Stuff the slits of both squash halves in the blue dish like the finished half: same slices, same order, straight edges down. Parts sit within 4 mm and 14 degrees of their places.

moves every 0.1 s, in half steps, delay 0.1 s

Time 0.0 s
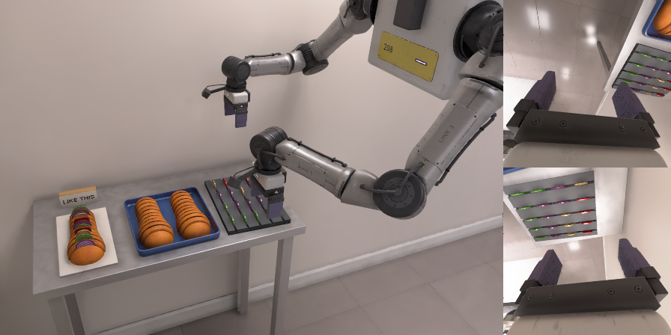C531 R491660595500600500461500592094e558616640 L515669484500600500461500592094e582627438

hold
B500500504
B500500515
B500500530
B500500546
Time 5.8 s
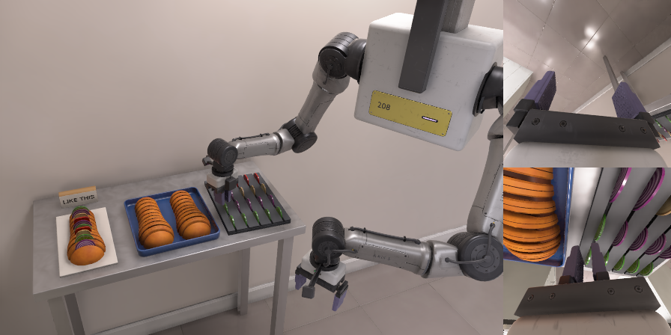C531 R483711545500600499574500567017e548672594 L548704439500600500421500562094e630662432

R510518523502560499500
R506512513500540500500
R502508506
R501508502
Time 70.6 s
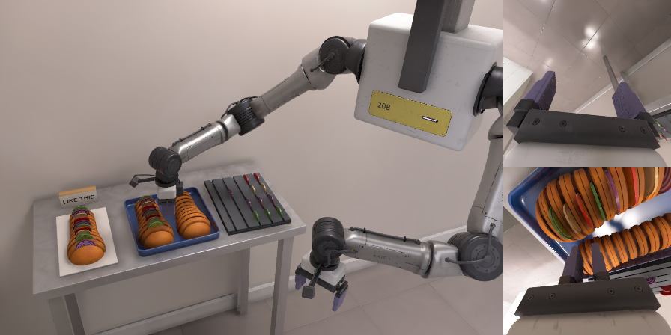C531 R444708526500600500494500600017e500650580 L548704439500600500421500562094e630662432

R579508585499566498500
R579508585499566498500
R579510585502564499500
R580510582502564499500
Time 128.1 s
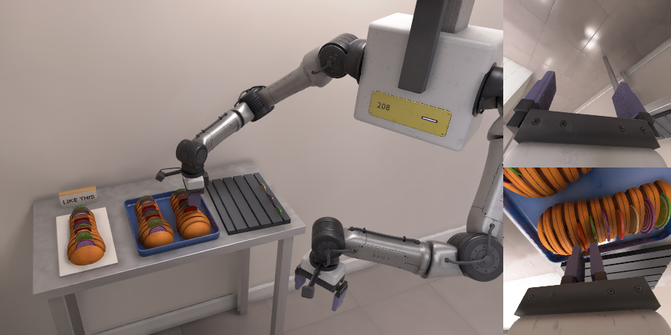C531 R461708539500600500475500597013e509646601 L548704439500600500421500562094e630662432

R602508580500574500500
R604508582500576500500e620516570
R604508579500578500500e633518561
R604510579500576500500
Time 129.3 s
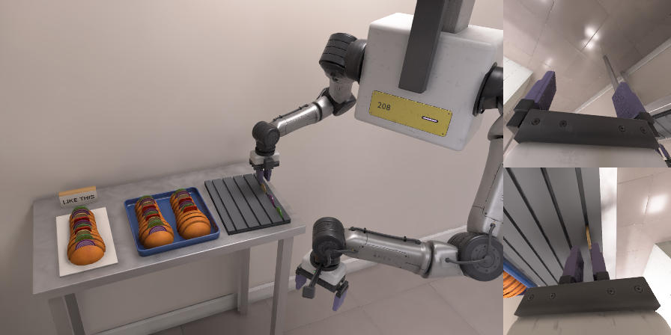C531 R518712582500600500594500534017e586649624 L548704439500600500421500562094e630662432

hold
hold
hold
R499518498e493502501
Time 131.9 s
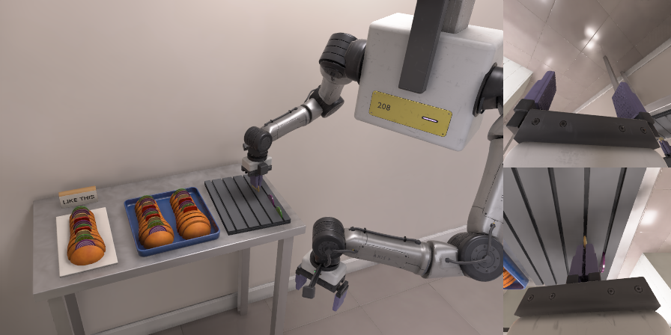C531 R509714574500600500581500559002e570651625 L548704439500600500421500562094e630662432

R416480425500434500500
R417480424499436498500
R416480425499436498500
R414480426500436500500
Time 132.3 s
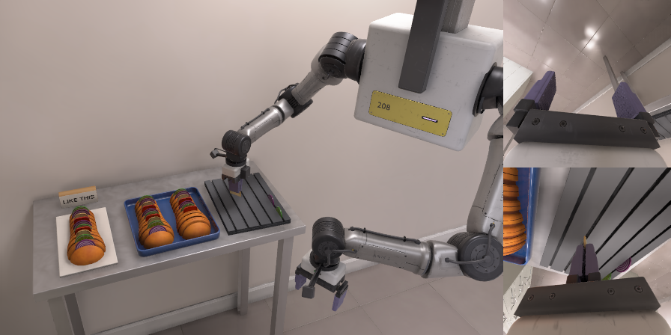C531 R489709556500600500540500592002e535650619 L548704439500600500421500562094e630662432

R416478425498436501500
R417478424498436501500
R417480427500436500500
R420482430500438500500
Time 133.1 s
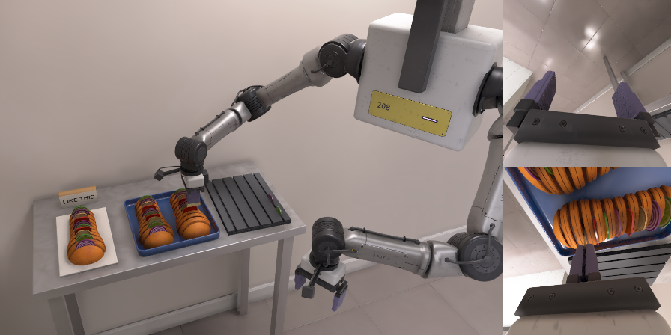C531 R460702531500600501464500593002e505645598 L548704439500600500421500562094e630662432

hold
R501502502
hold
hold
R499518498
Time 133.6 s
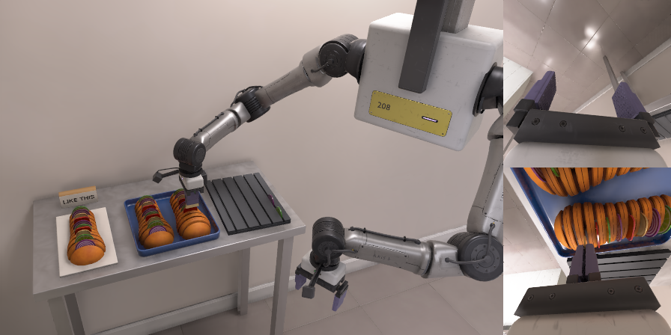C531 R459703531500600500461500592002e505645597 L548704439500600500421500562094e630662432

R497536497
R499542498
R500532500498502501511
R498520501
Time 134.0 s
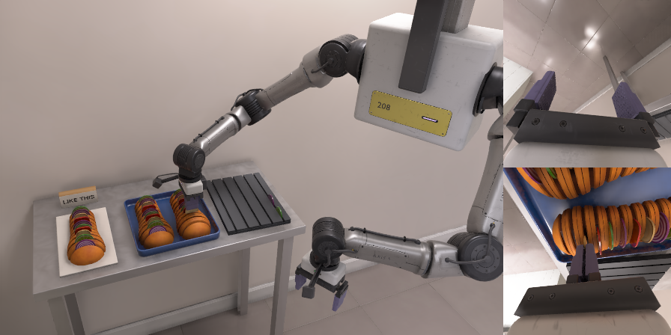C531 R459710531500600500461500592002e506648595 L548704439500600500421500562094e630662432

R500512500500500500500
hold
hold
hold
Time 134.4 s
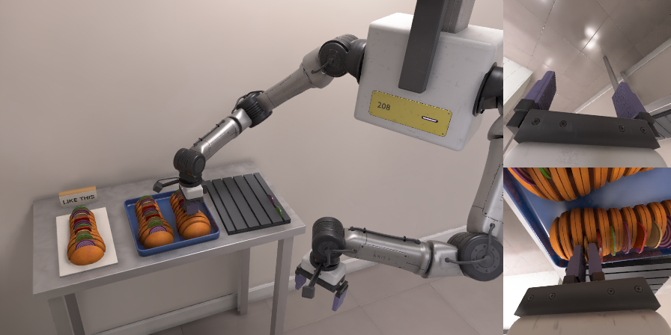C531 R459712531500600500461500592013e507649595 L548704439500600500421500562094e630662432

hold
hold
hold
hold
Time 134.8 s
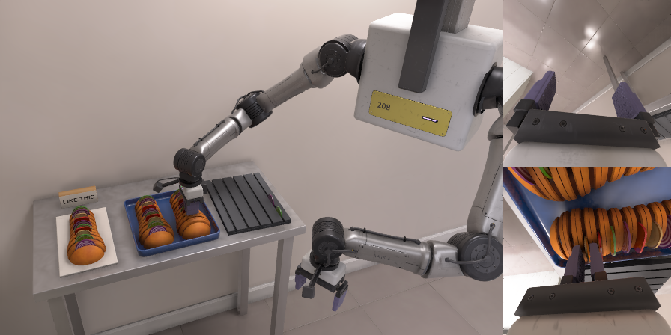C531 R459712531500600500461500592013e507649595 L548704439500600500421500562094e630662432

R498480501
R501464502500502500500
R515472505500514500500
R538492510500530500504
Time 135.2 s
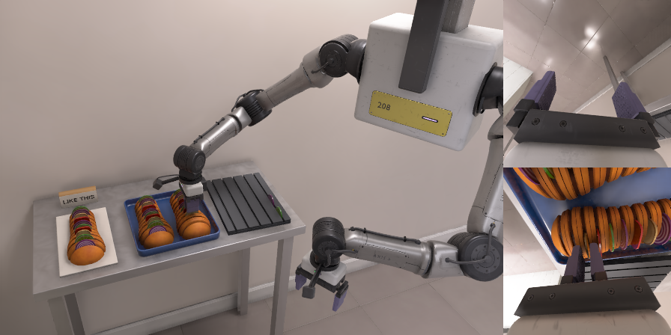C531 R459708531500600500462500592013e506647596 L548704439500600500421500562094e630662432

R575506516500550500500
R606510524500566500500
R621512529500574500500
R621512529500576500500
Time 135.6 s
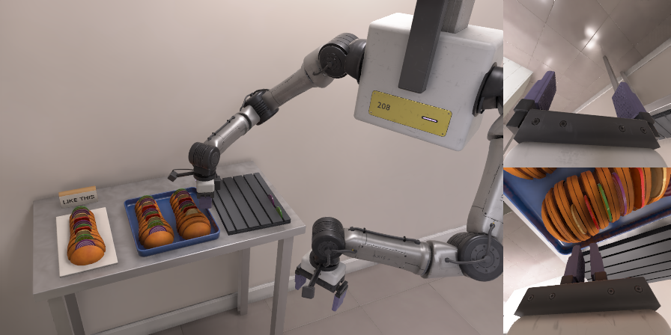C531 R476708535500600500500500600017e520652606 L548704439500600500421500562094e630662432

R621510529499578498500
R621510529499578498500
R621510529500576500500
R621510529502576499500
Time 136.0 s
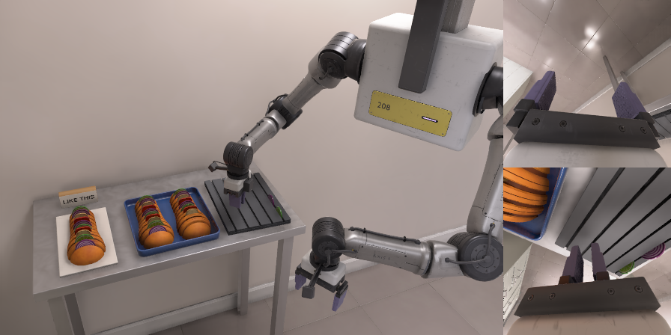C531 R501710541500600500553501585017e545660612 L548704439500600500421500562094e630662432

R623510528502576499500
R616510526500574500500
R589508520500560500500
R554506513500540500500
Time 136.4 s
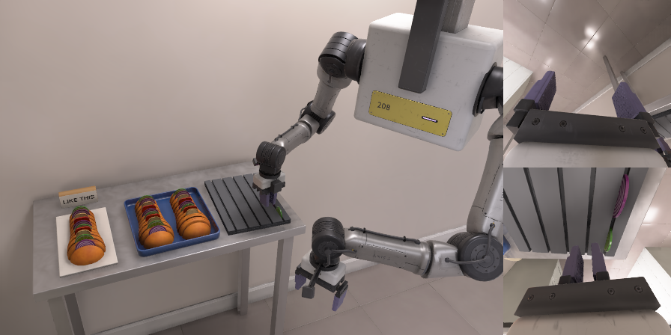C531 R523712546500600500586500551017e570662613 L548704439500600500421500562094e630662432

R522506507500520500500
R507506502500508500500
R500506500
hold
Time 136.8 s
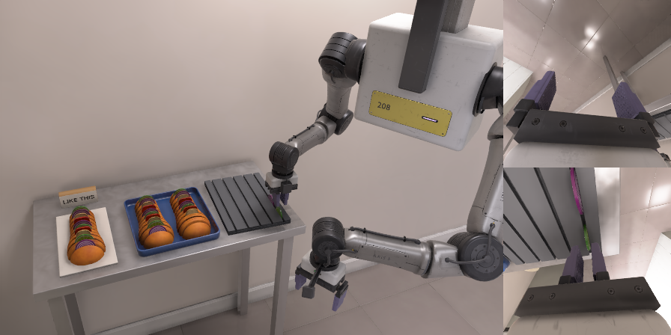C531 R531713548500600500594500533017e582662611 L548704439500600500421500562094e630662432

hold
hold
R502518499
R502534499500498500497
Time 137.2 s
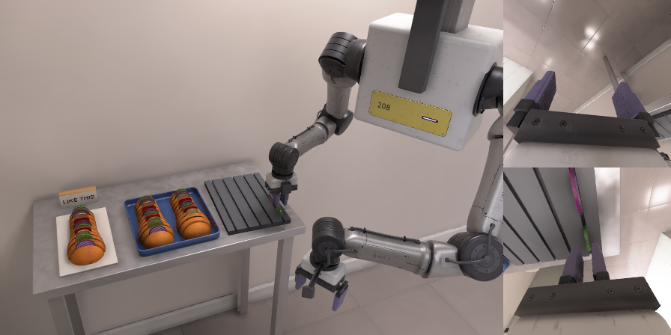C531 R531713547500600500594500533017e582662611 L548704439500600500421500562094e630662432

R502536499
R500526500
R498516501
R500510500
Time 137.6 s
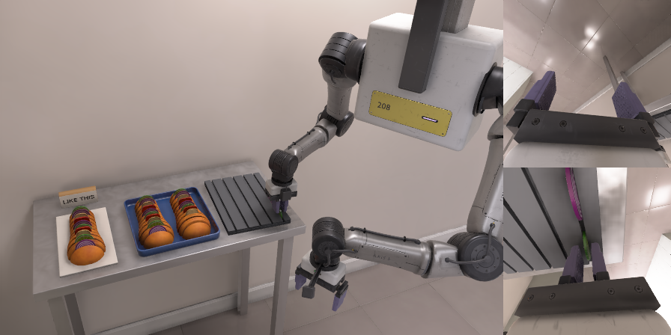C531 R531720547500600500594500534014e582663610 L548704439500600500421500562094e630662432

R500504500500500500497e494498502
hold
R500498500500500500497
R500500500
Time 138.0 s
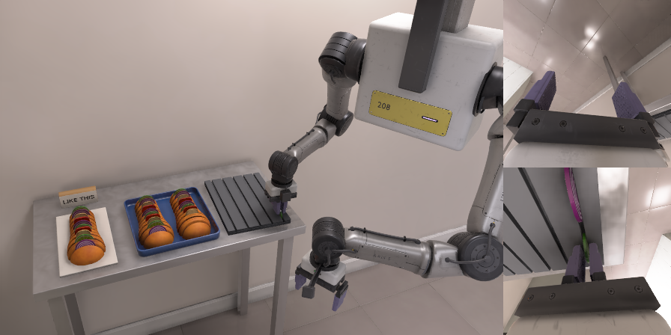C531 R531721547500600500594500534007e582662610 L548704439500600500421500562094e630662432

R500500500500500500497
hold
hold
hold
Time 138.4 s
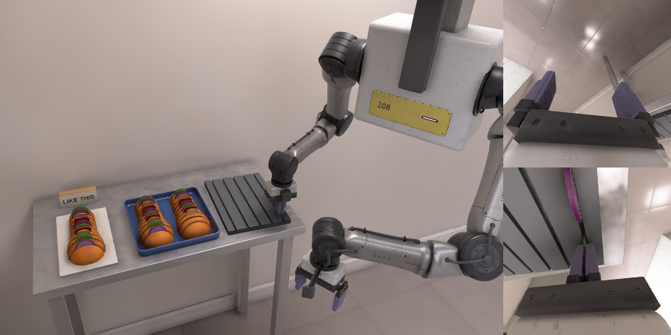C531 R531721547500600500594500534002e582662610 L548704439500600500421500562094e630662432

R500480500
R497464500500498500500
R485468495500486500500
R464482489500470500500
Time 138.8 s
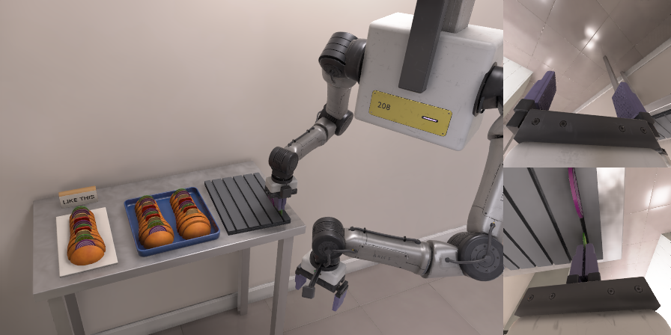C531 R530716547500600500593500538002e580662611 L548704439500600500421500562094e630662432

R429484477500450500500
R397480468500434500500e351500503
R382476462500426500500
R379476462500424500500
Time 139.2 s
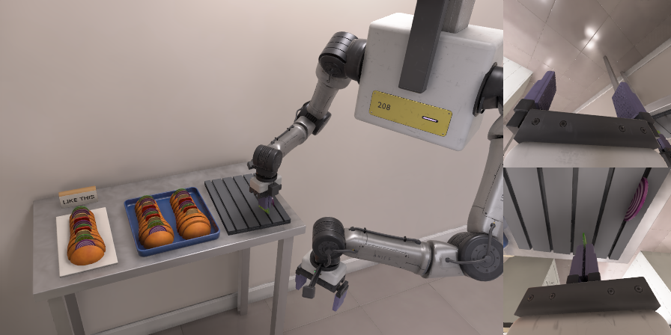C531 R514713542500600500573500568002e562663612 L548704439500600500421500562094e630662432

R382476462500424500500
R383476464500424500500
R383476464500424500500
R383476464500426500500
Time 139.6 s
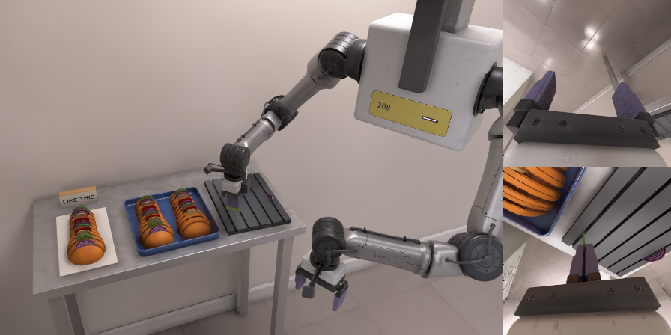C531 R487707534500600500520500598002e524655606 L548704439500600500421500562094e630662432

R382476462500424500500
R388476463500426500500
R414482472500440500500
R446490484500458500500
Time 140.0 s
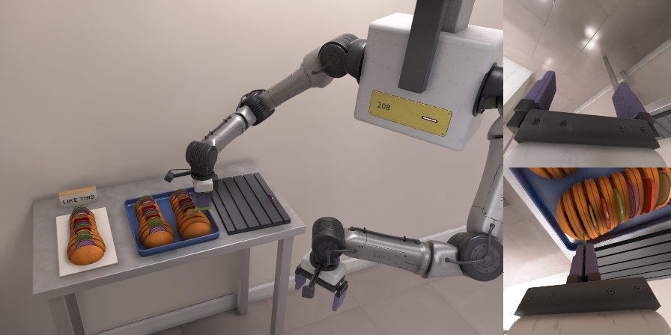C531 R466703527500600500474500597002e509649598 L548704439500600500421500562094e630662432

R479500494500478500500
R496506498
hold
hold
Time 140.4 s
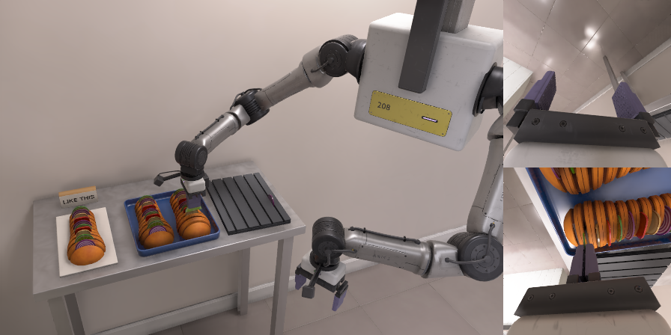C531 R461703526500600500461500592002e504647594 L548704439500600500421500562094e630662432

R500500500
hold
R500504500
R500518500
R500534500
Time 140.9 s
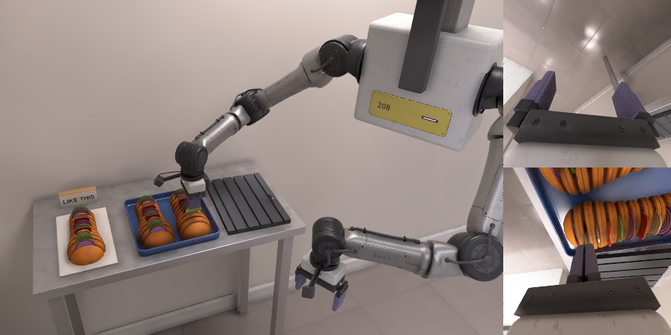C531 R461704526500600500461500592002e504647594 L548704439500600500421500562094e630662432

R502538499
R500532500500500500511
R500520500
R500512500
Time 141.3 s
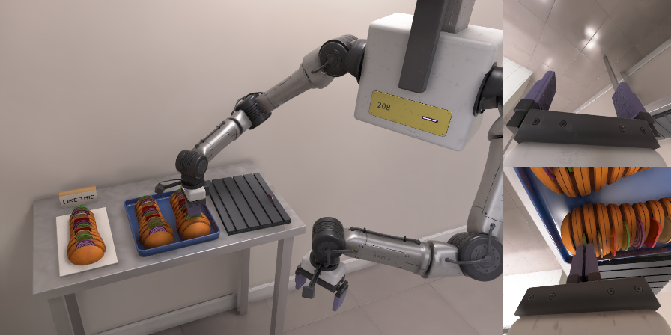C531 R461711526500600500461500592002e506650592 L548704439500600500421500562094e630662432

hold
hold
hold
hold
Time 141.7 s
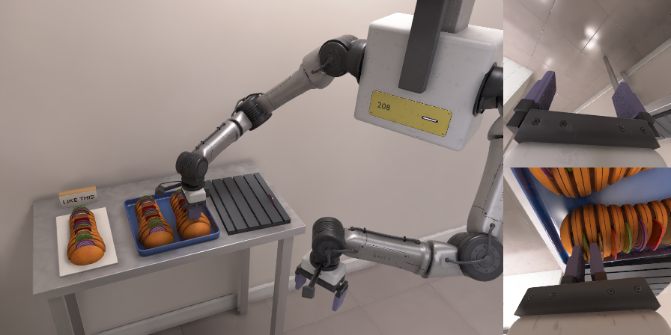C531 R461712526500600500461500592013e506650592 L548704439500600500421500562094e630662432

hold
hold
R501480502
R503464503500502500500
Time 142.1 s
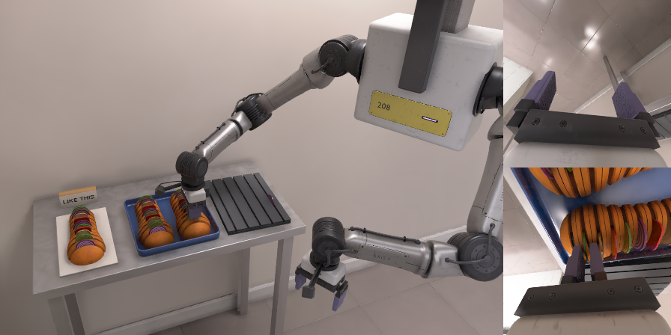C531 R461711526500600500461500592013e506650592 L548704439500600500421500562094e630662432

R512472511500512500500
R531492520500528500504
R566506538500550500500
R593510557500568500500
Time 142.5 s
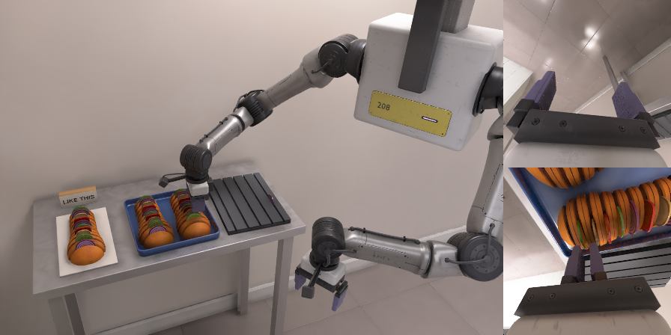C531 R466707529500600500474500597013e507649596 L548704439500600500421500562094e630662432

R606512566499574498500
R608510568500576500500
R608510565500578500500
R608510565500576500500
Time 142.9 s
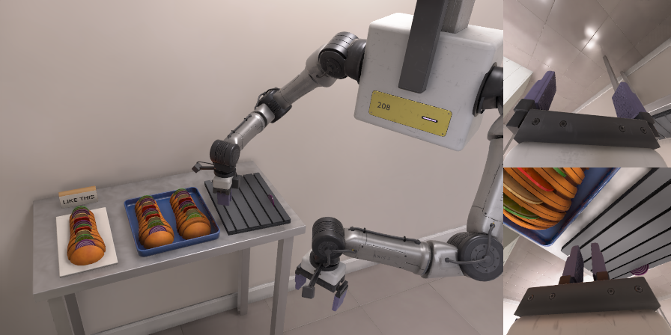C531 R488709542500600500527500596017e525651611 L548704439500600500421500562094e630662432

R608510568499576498500
R606510566502576499500
R606510566502578499500
R602510562500574500500
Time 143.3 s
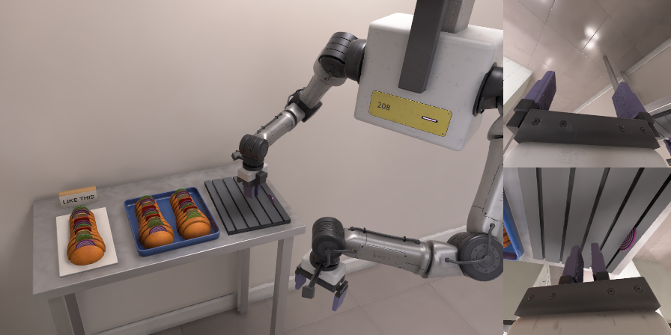C531 R510711556500600500574500568017e554654621 L548704439500600500421500562094e630662432

R578506549500558500500
R548504530500540500500
R519506513500522500500
R507508502
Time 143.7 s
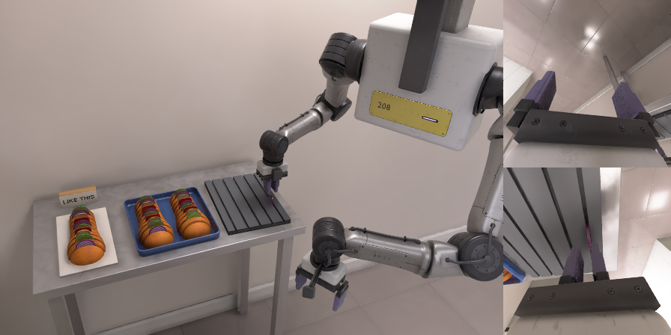C531 R524712565500600499594500535017e580653622 L548704439500600500421500562094e630662432

hold
hold
hold
hold
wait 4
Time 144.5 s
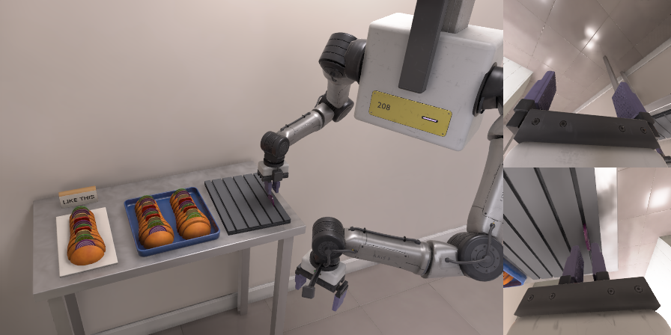C531 R525713565500600500594500534017e582653621 L548704439500600500421500562094e630662432

R501518502
R500534503500500500497
R501536502
R500526500
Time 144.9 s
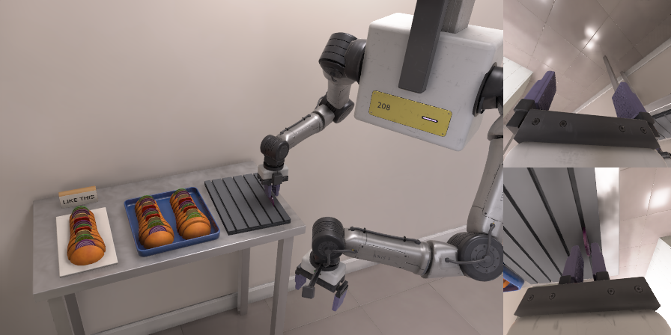C531 R525717565500600500594500534017e583654620 L548704439500600500421500562094e630662432

R499516498
R499510498
R500504500500500500497
hold
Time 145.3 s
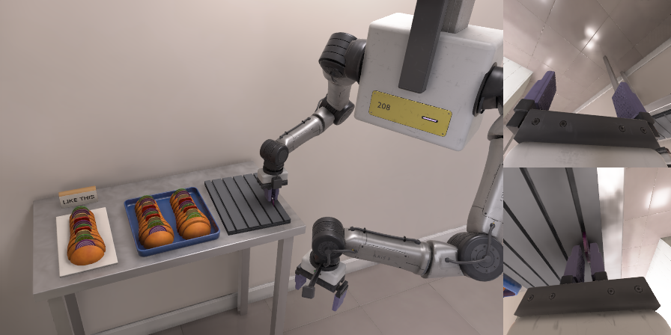C531 R525720565500600500594500534011e583655619 L548704439500600500421500562094e630662432

R500500500500500500497
R500500500
R500500500500500500497
hold
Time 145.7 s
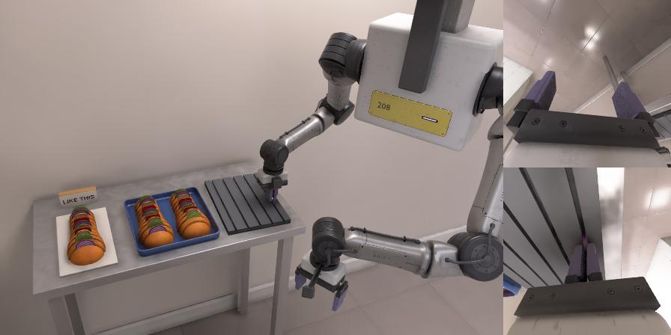C531 R525720565500600500594500534003e583655619 L548704439500600500421500562094e630662432

hold
hold
R500480500
R499462498500498500507e491490514
R486462491500486500500e468492515
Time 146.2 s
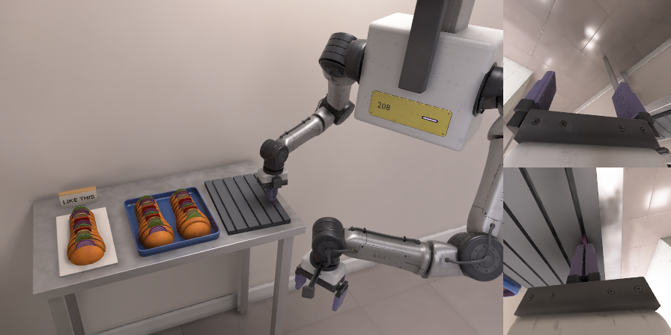C531 R525719565500600499594500534002e583655619 L548704439500600500421500562094e630662432

R467472478500470500500e438498512
R436474455500450500500e391508503
R411474435500434500500e350512490
R394474425500426500500e333506476
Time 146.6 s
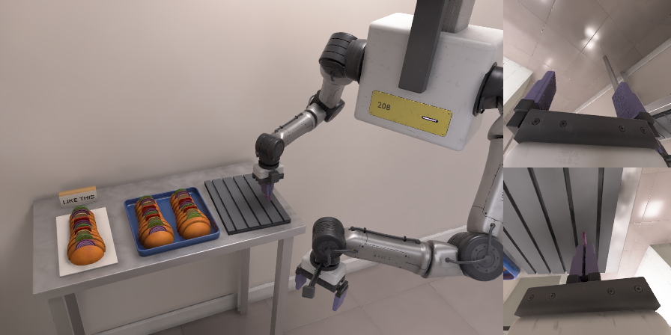C531 R518712560500600500585500552002e571654622 L548704439500600500421500562094e630662432

R393474424500424500500
R396476424500424500500
R397478425500424500500
R396480427500424500500
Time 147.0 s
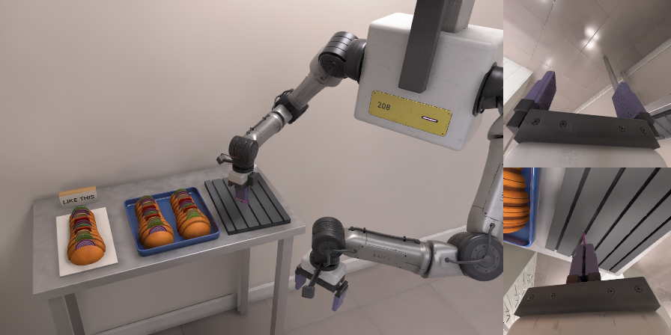C531 R494707543500600500540500592002e530653612 L548704439500600500421500562094e630662432

R396480427500424500500
R397482425498424501500
R403484428498428501500
R426494446500440500500
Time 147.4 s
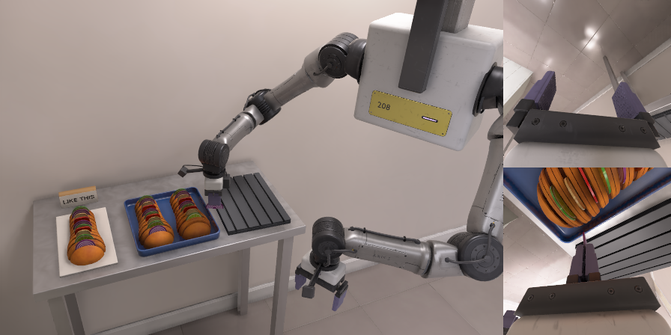C531 R475703529500600500493500600002e512649601 L548704439500600500421500562094e630662432

R453502464500458500500
R480508483498478501500
R496510495
R501506502500498500500
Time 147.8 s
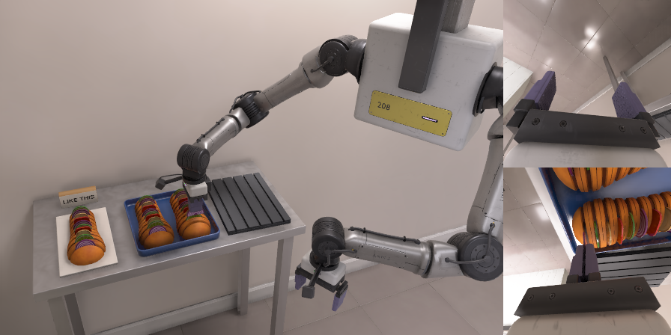C531 R463703521500600500461500592002e504648591 L548704439500600500421500562094e630662432

R500502500
hold
hold
R501518502
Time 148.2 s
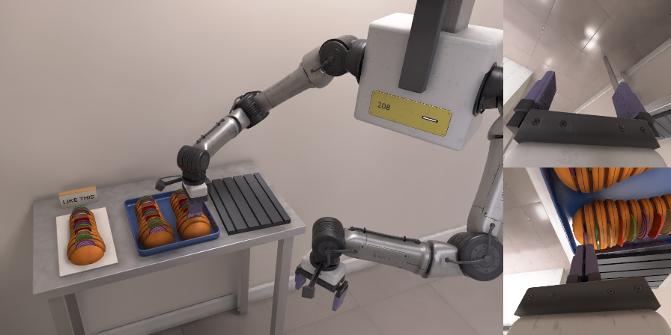C531 R463704521500600500461500592002e504648591 L548704439500600500421500562094e630662432

R501536502500502500500
R503542500
R502532499500500500511
R500520500
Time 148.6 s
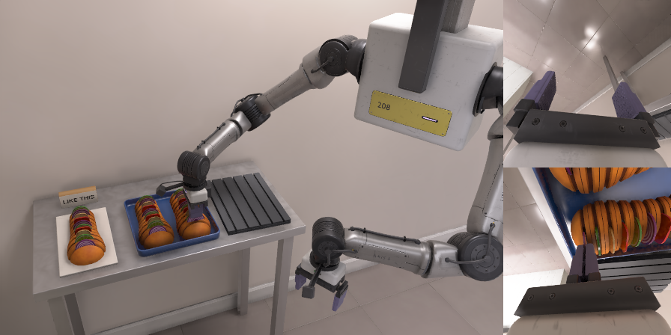C531 R463709521500600500462500592002e505650590 L548704439500600500421500562094e630662432

R500512500
hold
hold
hold
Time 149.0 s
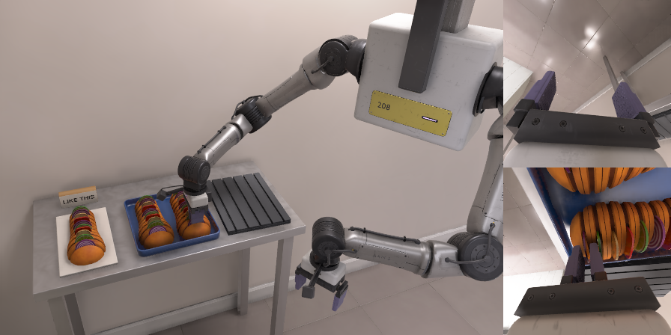C531 R463713521500600500461500592013e506651589 L548704439500600500421500562094e630662432

hold
hold
R500480500
R503464500500502500500
R515464502500506500500
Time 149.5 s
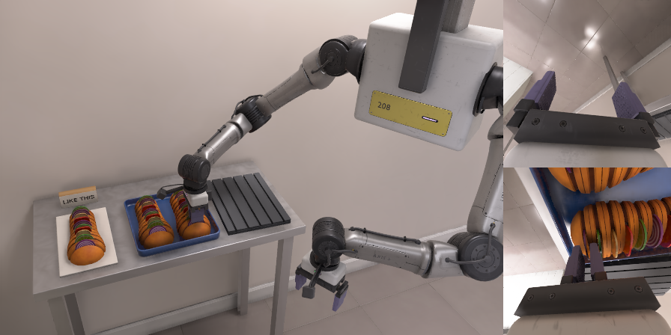C531 R463710521500600500461500592013e506651589 L548704439500600500421500562094e630662432

R540476503500514500537
R579482502500522500500
R612482503500530500500
R630482506500534500500
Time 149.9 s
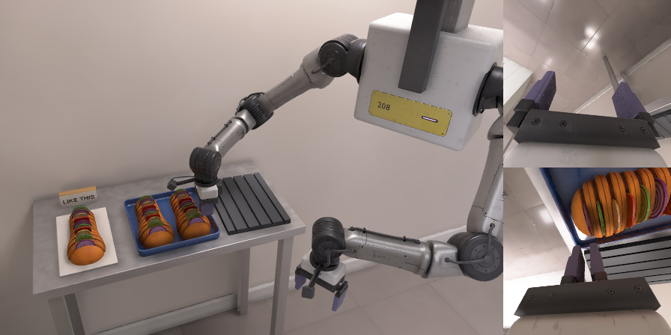C531 R478704522499600500476500597013e510651596 L548704439500600500421500562094e630662432

R633482506499534498500
R632482504500534497500
R624484505502534499500
R593492503500528500500
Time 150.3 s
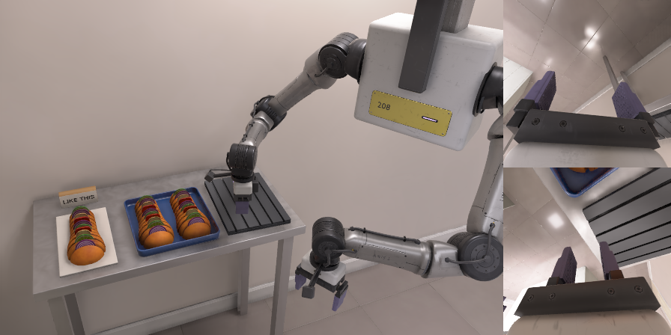C531 R502701523500600500497500600045e520655601 L548704439500600500421500562094e630662432

R561498503500520500500
R527502500
hold
R500500500
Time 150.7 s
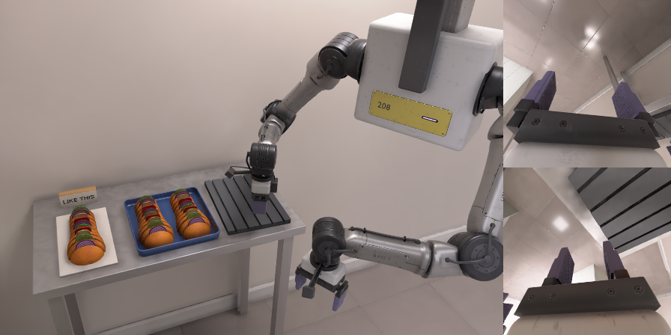C531 R513700523500600500509500600050e529660603 L548704439500600500421500562094e630662432

hold
hold
hold
hold
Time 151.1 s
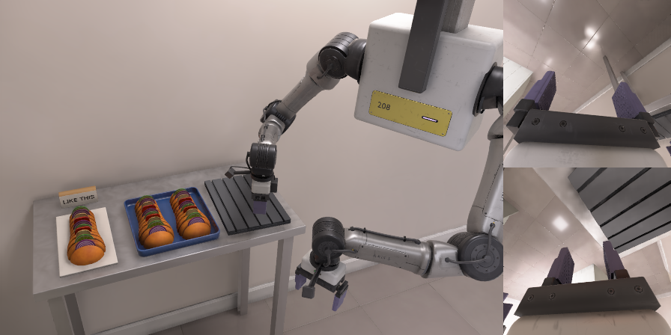C531 R513700523500600500509500600050e529660603 L548704439500600500421500562094e630662432

hold
hold
hold
hold
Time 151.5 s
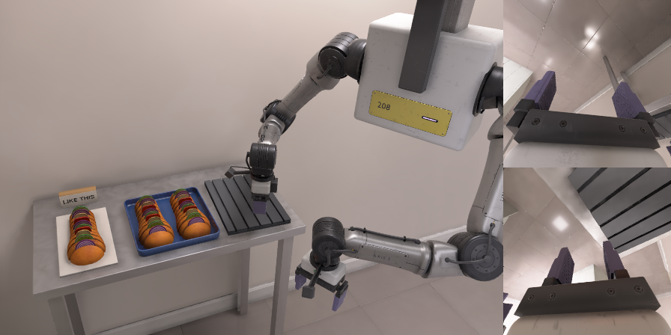C531 R513700523500600500509500600050e529659603 L548704439500600500421500562094e630662432

done
